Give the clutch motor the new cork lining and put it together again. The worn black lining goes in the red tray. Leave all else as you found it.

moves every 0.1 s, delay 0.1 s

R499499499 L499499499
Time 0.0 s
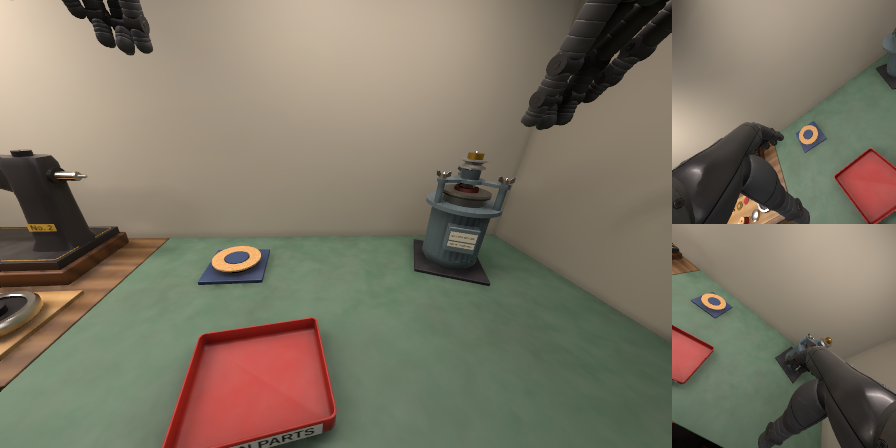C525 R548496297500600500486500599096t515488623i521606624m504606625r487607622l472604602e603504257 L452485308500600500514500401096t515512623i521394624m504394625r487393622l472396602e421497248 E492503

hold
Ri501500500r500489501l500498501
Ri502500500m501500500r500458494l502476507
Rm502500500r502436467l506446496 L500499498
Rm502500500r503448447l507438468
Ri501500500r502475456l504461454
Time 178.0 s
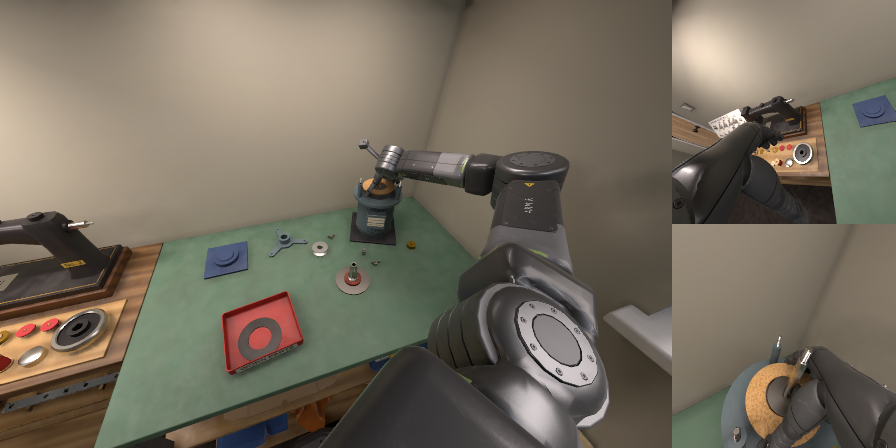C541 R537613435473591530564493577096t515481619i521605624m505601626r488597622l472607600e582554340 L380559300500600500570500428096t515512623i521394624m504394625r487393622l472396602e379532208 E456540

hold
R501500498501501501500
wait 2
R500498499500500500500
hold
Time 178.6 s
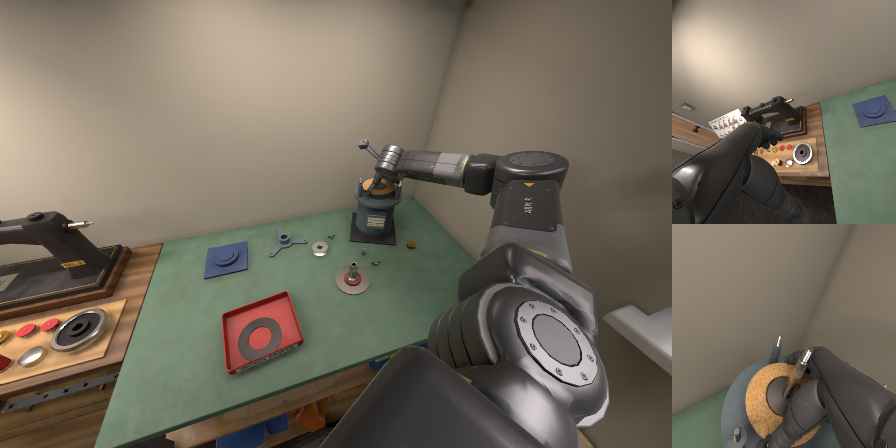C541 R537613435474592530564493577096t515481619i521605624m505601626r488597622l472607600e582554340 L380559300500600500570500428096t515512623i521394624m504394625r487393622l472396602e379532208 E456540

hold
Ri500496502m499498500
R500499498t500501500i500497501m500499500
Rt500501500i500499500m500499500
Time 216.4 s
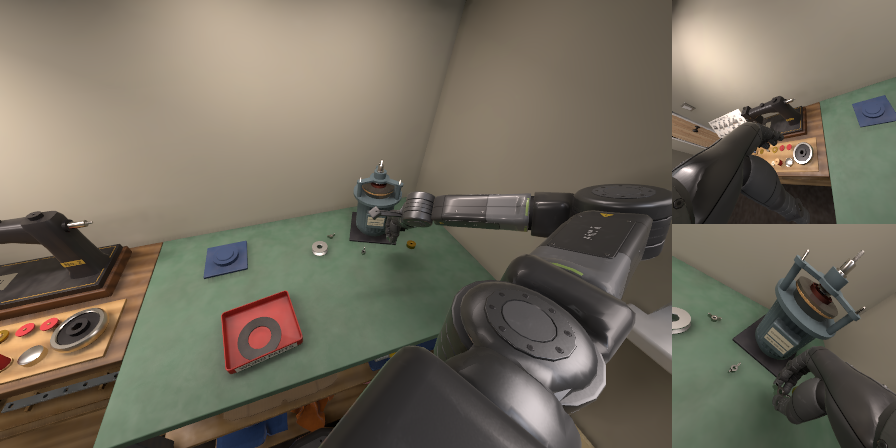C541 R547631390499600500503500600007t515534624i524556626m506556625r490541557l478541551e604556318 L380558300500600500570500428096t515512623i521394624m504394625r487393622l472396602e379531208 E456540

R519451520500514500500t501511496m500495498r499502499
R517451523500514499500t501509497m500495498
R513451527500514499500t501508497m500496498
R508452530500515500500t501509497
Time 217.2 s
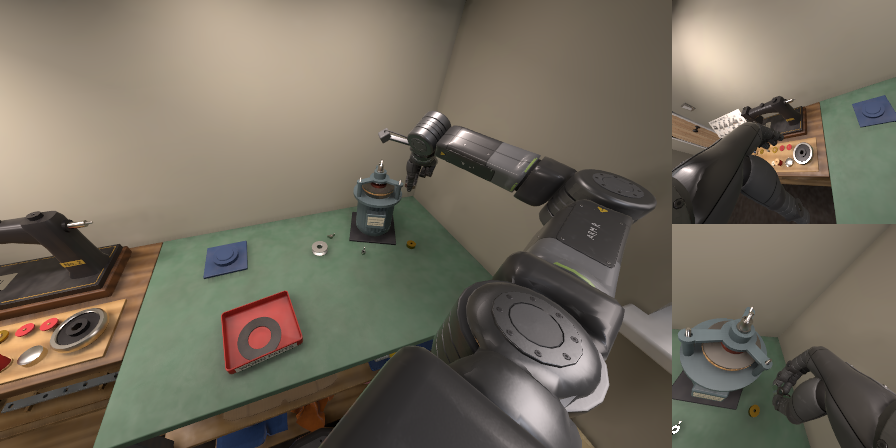C541 R557593413499600500543501590007t515534624i524556626m507556625r489543556l478542551e594555330 L380558300500600500570500428096t515512623i521394624m504394625r487393622l472396602e379531208 E456540

R489494526501509499500t502513496i498493497m499495498
R493506515501507500500i498492497e484498513
R497509506501504500500t501511496i498493497m499496498e493498505
R499505501t501509498i498494498e498498502
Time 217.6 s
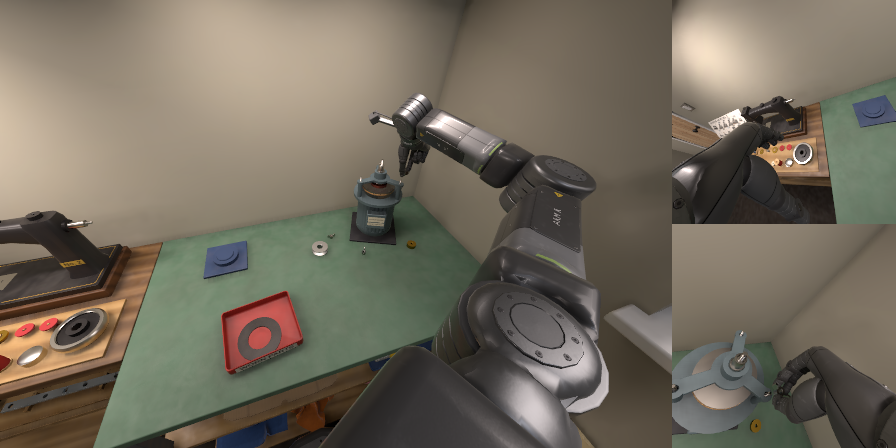C541 R554592421500600500553500585006t515535624i524556626m506556625r489543556l478542551e587555336 L380559300500600500570500428096t515512623i521394624m504394625r487393622l472396602e379531207 E456540

hold
R500499498m500497499
Rt501510497
hold
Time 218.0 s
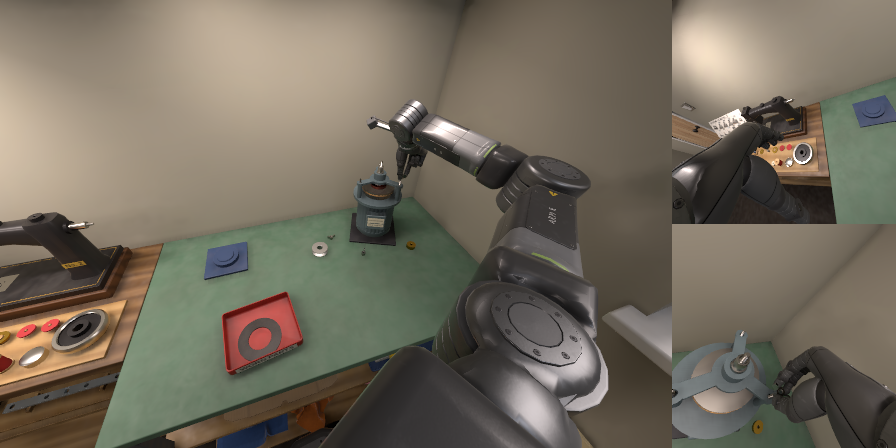C541 R553594422499600500554500584007t515534625i523556626m506556625r489543556l478542551e586555337 L380559300500600500570500428096t515512623i521394624m504394625r487393622l472396602e379532208 E456540

hold
hold
R500499498
hold
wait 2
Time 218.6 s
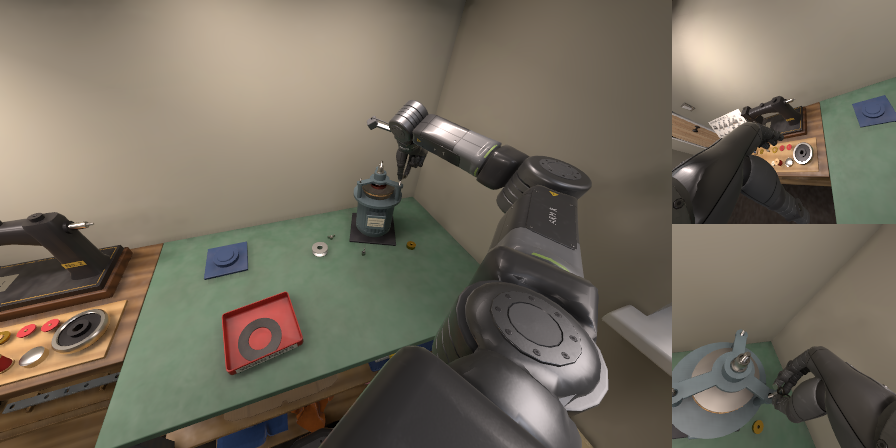C541 R553594422499600500553500584007t515535624i524557626m506556625r489543556l478542551e587555337 L380559300500600500570500428096t515512623i521394624m504394625r487393622l472396602e379532208 E456540

hold
R500500498
R500501498
R500503498
R499503499
R499504499
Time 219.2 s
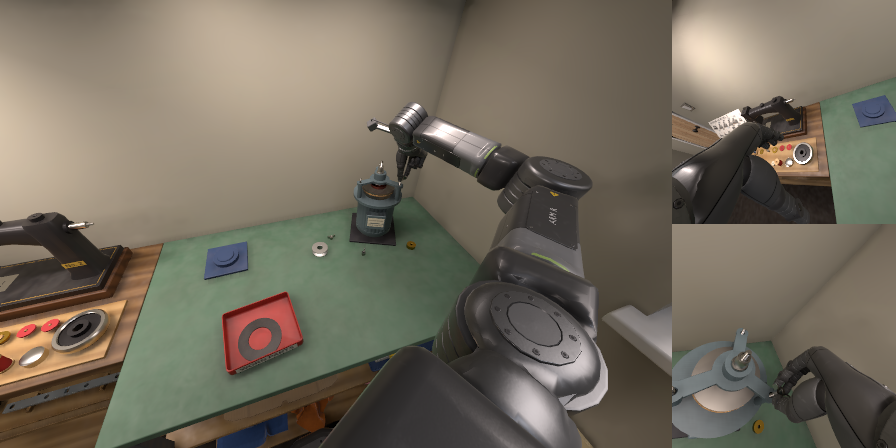C541 R553596422499600500554500584007t515535624i524557626m506556625r489543556l478542551e587555337 L380559300500600500570500428096t515512623i521394624m504394625r487393622l472396602e379532208 E456540

R500504499
R500504498
R500503498
R500503498t500509497i499493498
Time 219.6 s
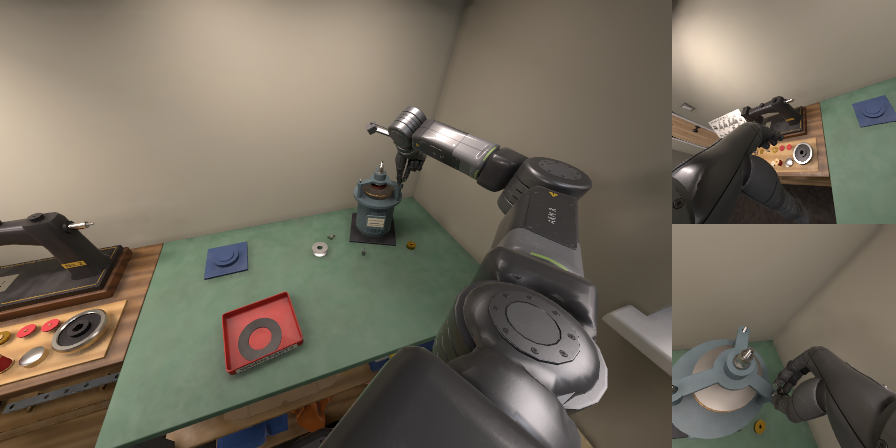C541 R553598422500600500553500584007t515535624i524557626m506556625r489543556l478542551e587555337 L380559300500600500570500428096t515512623i521394624m504394625r487393622l472396602e379532208 E456540

R500503499
R500503499
R500503499
hold
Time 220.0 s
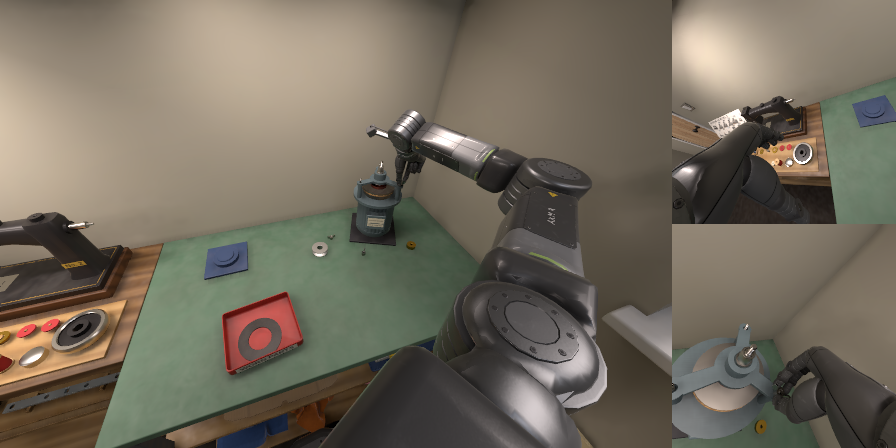C541 R553599422499600500553500585007t515534624i524556626m506556625r489543556l478542551e587556336 L380559300500600500570500428096t515512623i521394624m504394625r487393622l472396602e379532208 E456540

hold
Rt501512496
Rt501513496i499493497m500496498
Rt501511497i499495498m500497499
R500500499500502499500t500503499i499498499m500499499
Rt500499500i499501500m500501500
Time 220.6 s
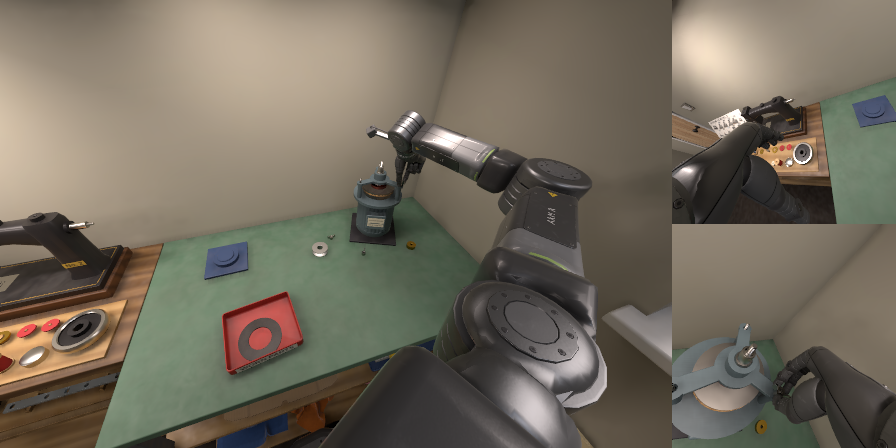C541 R553600422499600500554500584006t515534624i524556626m506556625r489543556l478542551e587556337 L380559300500600500570500428096t515512623i521394624m504394625r487393622l472396602e379532208 E456540

R500500499500502500500t500498500i500501500m500502500
Rt500498500i500502500m500502500
Rt500498500i500503500m500503500
R500498498t500495500i500507500m500506500r500499501l500499501
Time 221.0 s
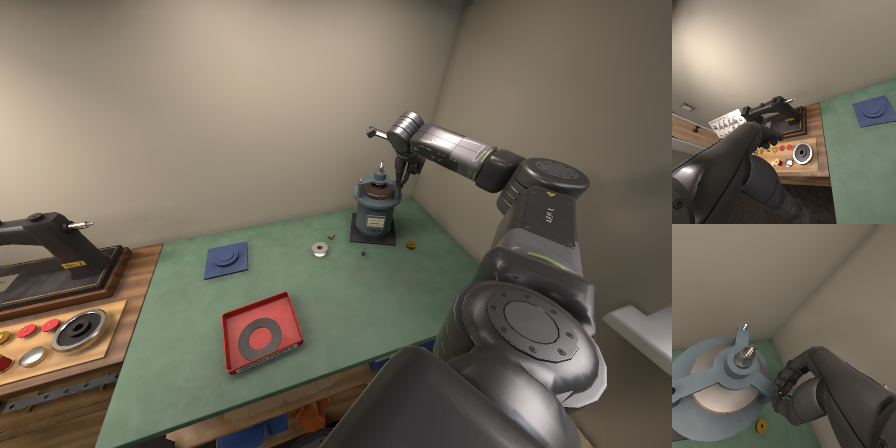C541 R553600422500600500556500583012t515531624i524558626m506558625r489543556l478542551e587556337 L380559300500600500570500428096t515512623i521394624m504394625r487393622l472396602e379532208 E456540

Rt500490500i500513500m500511500r500499502l500500503
R500496498t500492500m500511500r500498506l500499504
R500489499t500496500r500499504l501497504
R499481498r500499507l501498505
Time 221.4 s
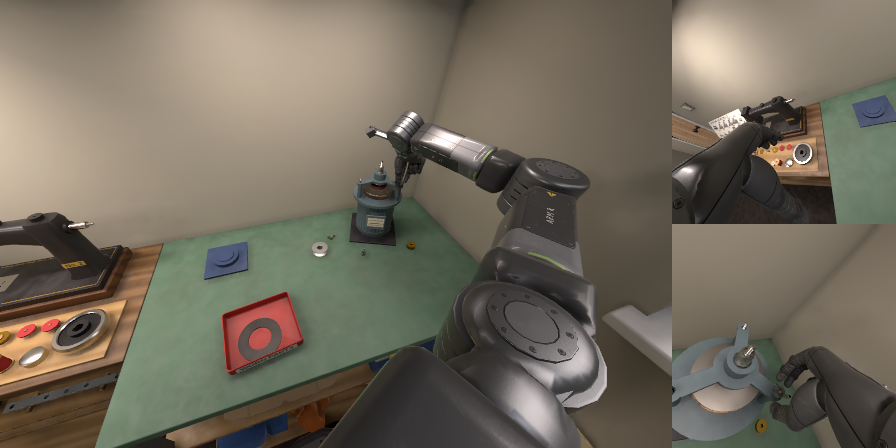C541 R553600422500600500556500583031t514523625i524570626m506569625r490541560l478541554e587556337 L380559300500600500570500428096t515512623i521394624m504394625r487393622l472396602e379532208 E456540

R494480493500498500500
R487484487500495500500i500500499r500499504
R476488479500491500500r500500502l501500502
R465489473500488500500
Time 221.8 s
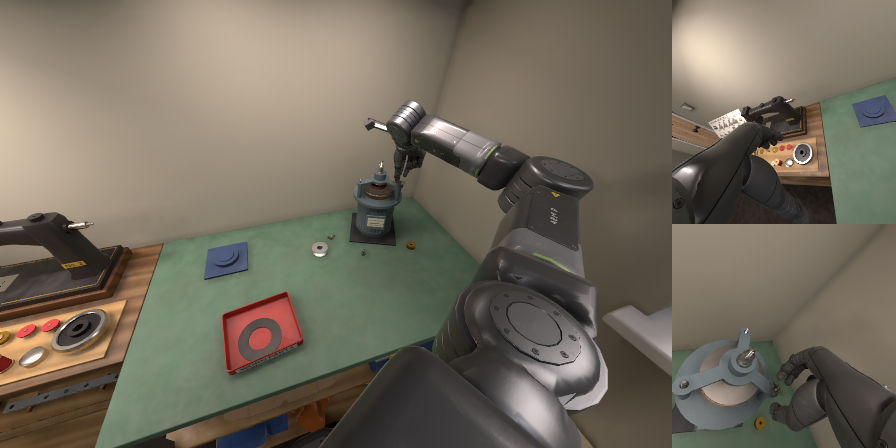C541 R550593419500600500552500585033t514523625i524571625m506571625r490540565l478539558e587555336 L380559300500600500570500428096t515512623i521394624m504394625r487393622l472396602e379532207 E456540

R454493471500486500500
R447499475500486500500
R443508483499485500500
R443516491499484500500e478499515 Le501500501
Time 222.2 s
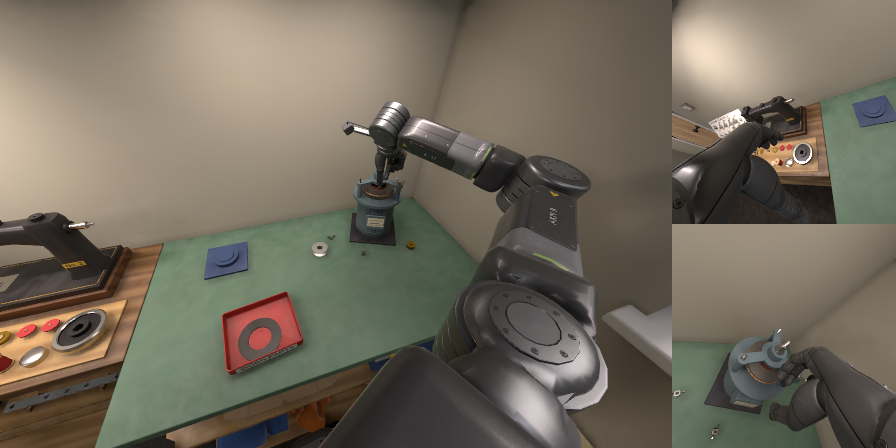C541 R532592409500600501535499594033t514523625i524571625m506571625r490541566l479539560e586555337 L380559300500600500570500428096t515512623i521394624m504394625r487393622l472396602e379532208 E456540

R446526499500484500500
R451531506501485500500
R458539510500485500500
R464545512500485500500
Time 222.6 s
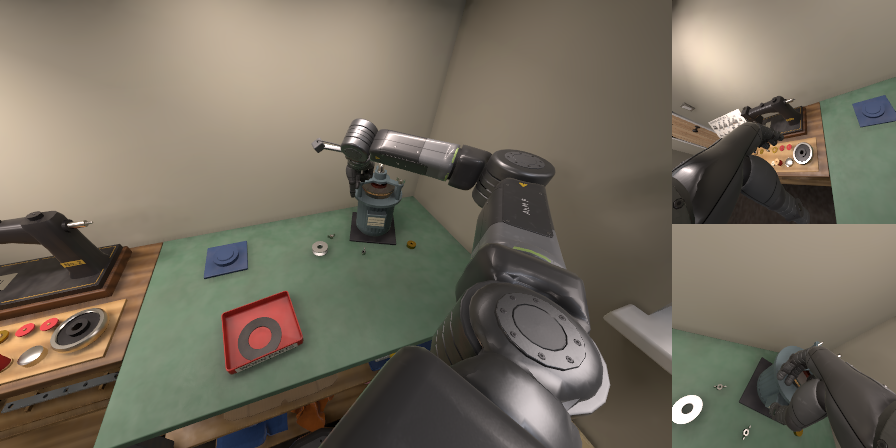C541 R511602410500600500515500599033t514523625i524571625m506571625r490541566l479539560e577555343 L380558300500600500570500428096t515512623i521394624m504394625r487393622l472396602e380531208 E456540

R471550513500485500500
R476553512500484501500
R482554511501484501500
R487556509501485501500
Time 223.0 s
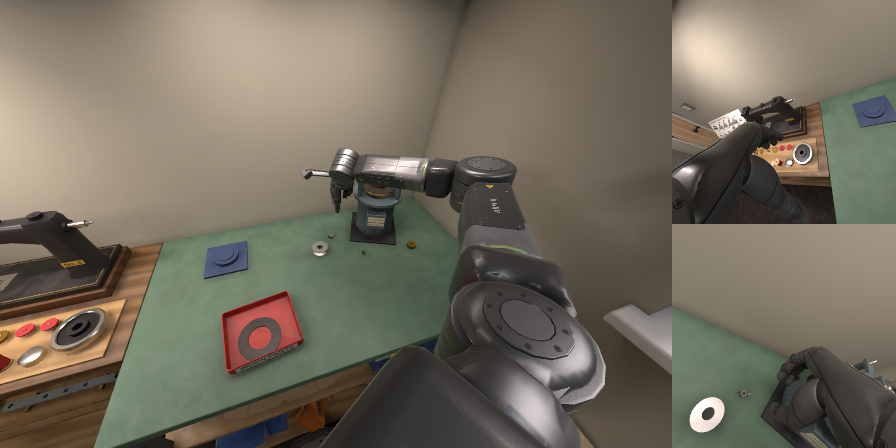C541 R500622415500600499493501600033t515523625i524571625m506571625r490541566l479539560e568559347 L380559300500600500570500428096t515512623i521394624m504394625r487393622l472396602e380531208 E456540

R491556507501486500500
R493554505501486500500
R497544503501489500500e487514502
R500532502501492501500
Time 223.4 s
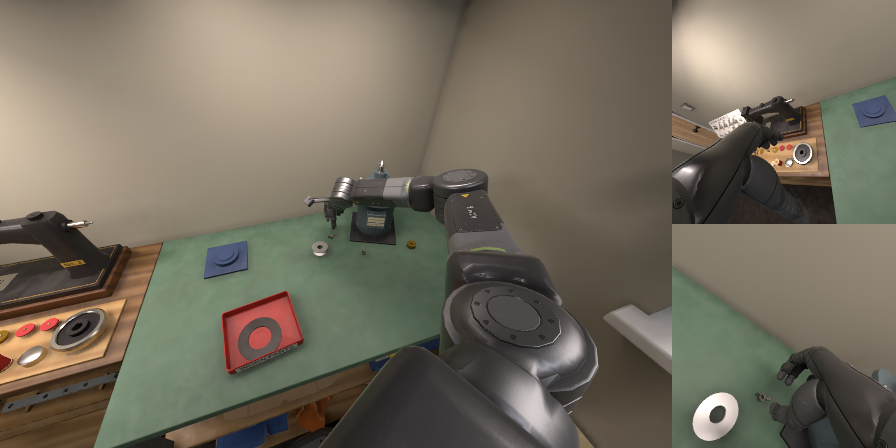C541 R496644418500600500474500597033t514523625i524571625m506571625r490541566l479539560e562567349 L380558300500600500570500428096t515512623i521394624m504394625r487393622l472396602e380531207 E456540

R501521500500494501500
R500515499500496500500
R500508499
R500502499501499500500
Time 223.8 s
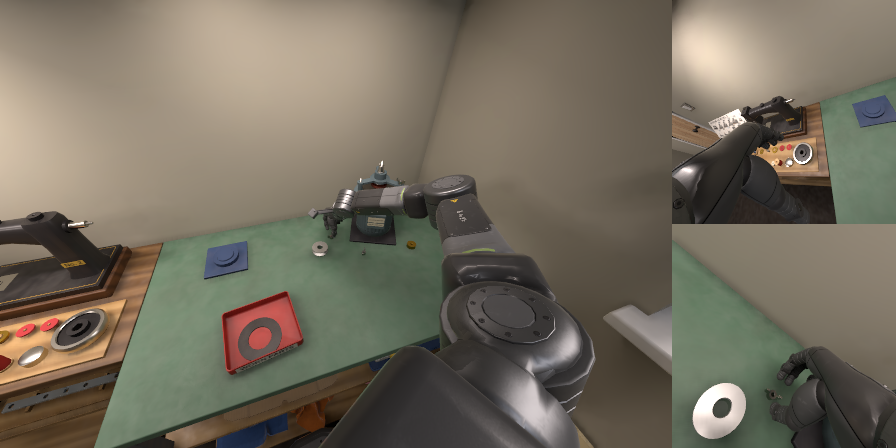C541 R495654418500600500467500594033t514523625i524571625m506571625r490541566l479539560e559570349 L380559300500600500570500428096t515512623i521394624m504394625r487393622l472396602e380531207 E456540

hold
hold
R501502499t501503500i500499500m500498500
R501507500t501506500i500496500m500496500
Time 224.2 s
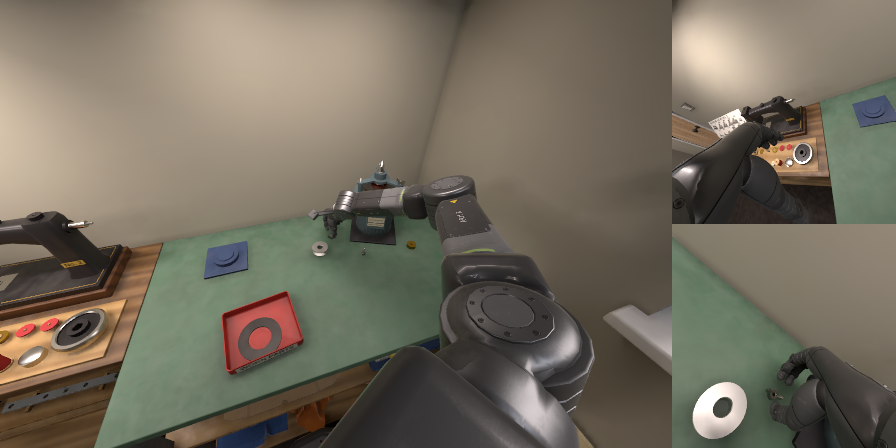C541 R495654418500600500466500594033t515523625i524571625m506571625r490541566l479539560e559571349 L380559300500600500570500428096t515512623i521394624m504394625r487393622l472396602e380531207 E456540

R500510500m500496500
R500511499t500505500m500496500
R500509499t500504500i500497500m500496500
R500506499t500504500i500497500m500496500
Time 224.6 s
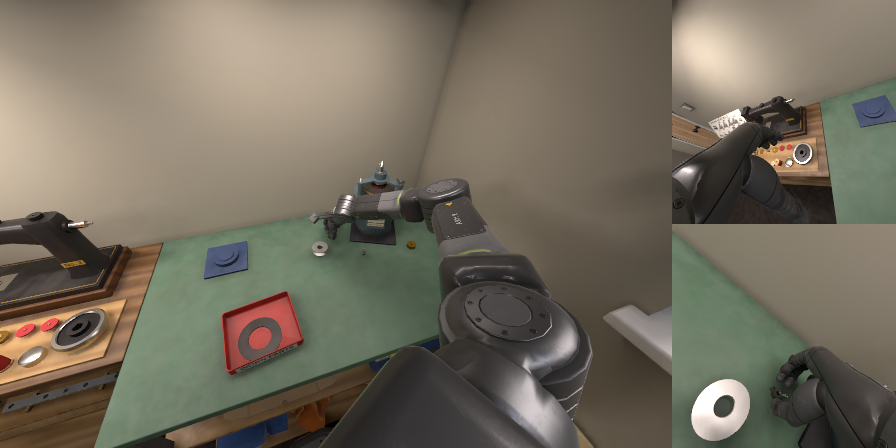C541 R496658419500600500466500594022t515530625i524567625m506566625r490541566l479539560e557573349 L380559300500600500570500428096t515512623i521394624m504394625r487393622l472396602e380531207 E456540

R500502499t500504500i500497500m500496500
Rt500504500i500497500m500495500
Rt500505499i500497500
R500500499t500505499i500497500m500495500
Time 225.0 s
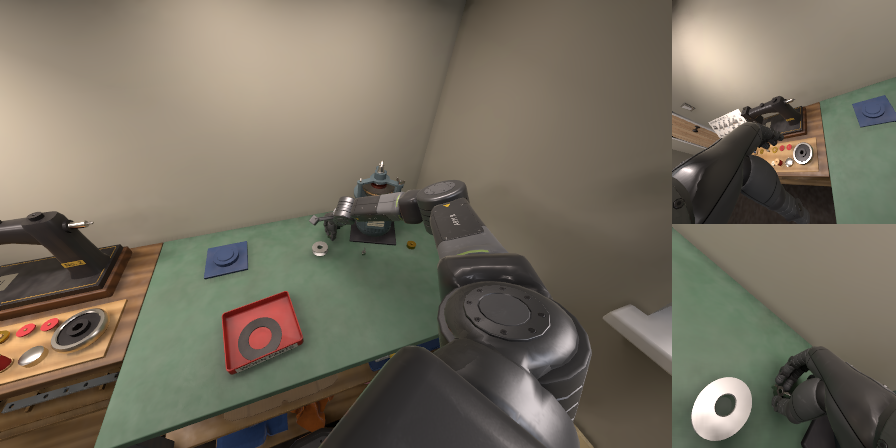C541 R496660419500600500466500594014t516534625i524563625m506561625r490541566l479539560e556574350 L380559300500600500570500428096t515512623i521394624m504394625r487393622l472396602e380531208 E456540

Rt499505500i500496500m500495500
Rt499499500m501500500
Ri500496501m500501500
Rt500504499i499499500m500497499
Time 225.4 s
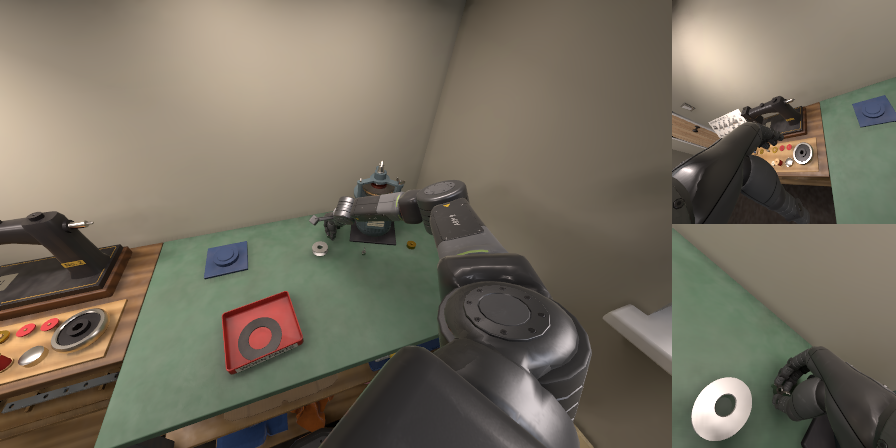C541 R496660419500600500466500594009t515535625i524560625m506558626r490541566l479539560e556574350 L380559300500600500570500428096t515512623i521394624m504394625r487393622l472396602e380531208 E456540

Rt501510497i499498499m500494498r500500498l500500498
R501498498t502515495i499497498m500493497r500500497
R501490499i499495498l501500497
R500480499500501500500t501512496i499493498r500500497l501501497
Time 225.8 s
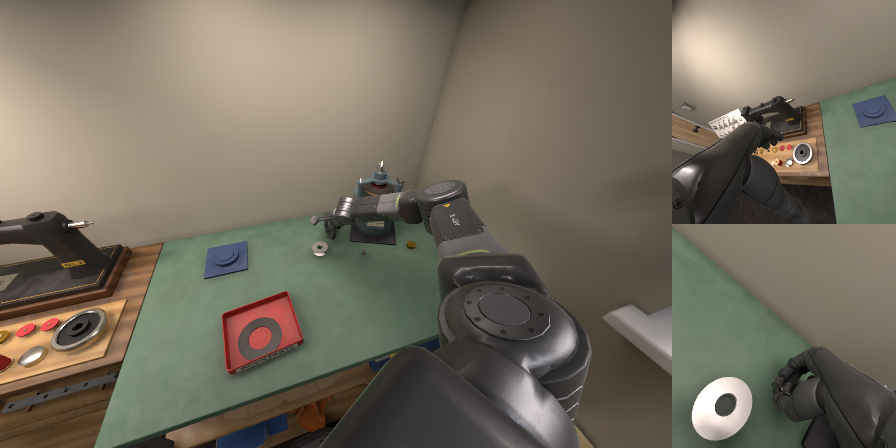C541 R496660419500600500466500594006t515538624i524561625m507556625r490541564l479539558e556574350 L380559300500600500570500428096t515512623i521394624m504394625r487393622l472396602e380531208 E456540

R500470499500502500500t500507498i499494498m499496499r500500497
R500463499500503500500l500500498
R501454500500504500500m500497499r500500497l500500498
R502447500500505500500l500500498
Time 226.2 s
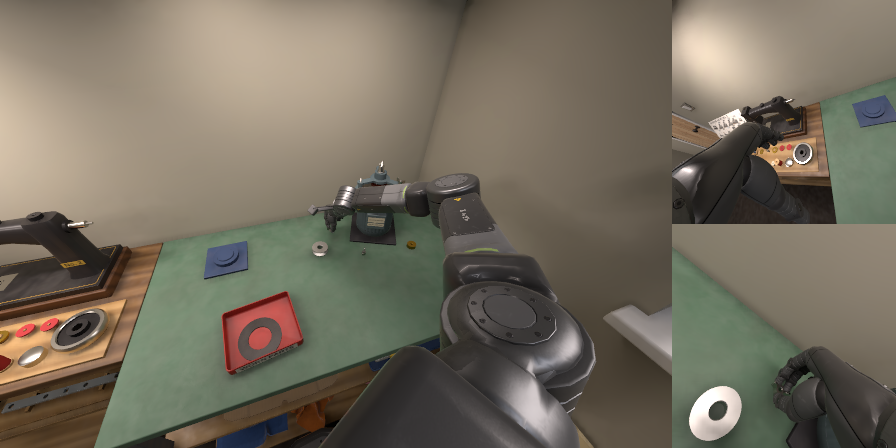C541 R496648419500600500469500595006t515537624i524560625m506556625r490541561l479540555e560570349 L380559300500600500570500428096t515512623i521394624m504394625r487393622l472396602e380531207 E456540

R504442501500506500500
R505441502500506500500t501509497r500501497l500501498
R506442504500505500500t501510497m499496498
R508442505500505500500t501511497i499494498m499495498l500501498
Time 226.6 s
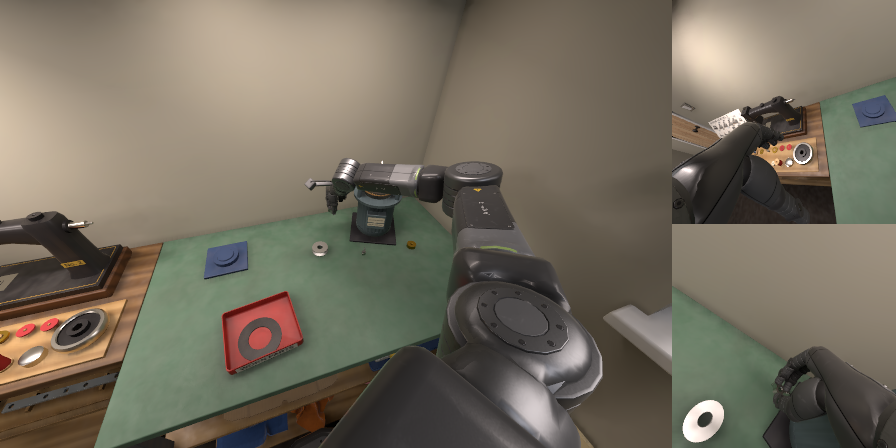C541 R498626420500600500477499597006t515537624i524560625m507556625r490541558l478540553e565562349 L380559300500600500570500428096t515512623i521394624m504394625r487393622l472396602e380531207 E456540

R510442506500506500500r500501499l500501499e503482500
R513443508500506500500
R517445511500505500500t501512496r500501499
R521448514499505500500i499493498r500501499
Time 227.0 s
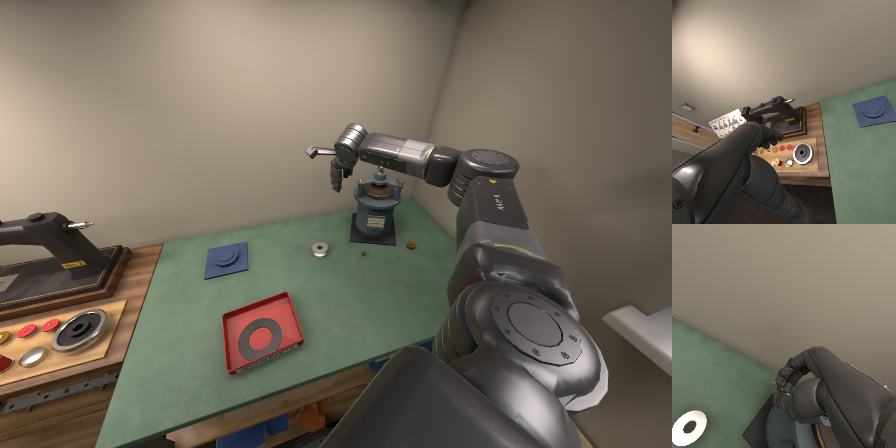C541 R502604423499600501484499599006t515537624i524560625m506556625r490542557l478542551e567556348 L380559300500600500570500428096t515512623i521394624m504394625r487393622l472396602e380531207 E456540

R526452518500506500500
R531458522500506499500
R537468526500506499500
R541479529500505500500
